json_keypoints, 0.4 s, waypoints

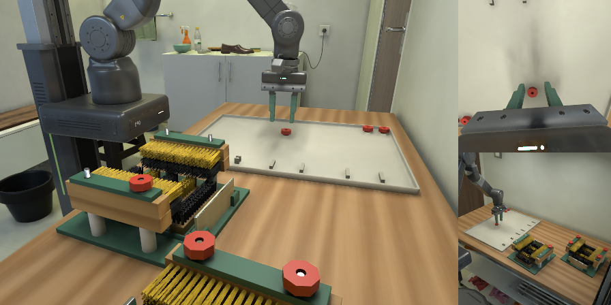R 565 17 65, 0 -1 -100, -100 -4 0, 41. Base. Camera 693 -799 301, -30 88 -38, 95 32 -1
{"arm": {"points": [565.8, 18.1, 185.3, 595.7, 18.7, 65.2, 535.2, 16.0, 65.4]}, "base": [0.0, 0.0, 0.000]}

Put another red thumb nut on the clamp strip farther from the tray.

{"arm": {"points": [571.9, 55.4, 170.8, 601.7, 61.0, 50.8, 542.4, 48.9, 50.8]}}
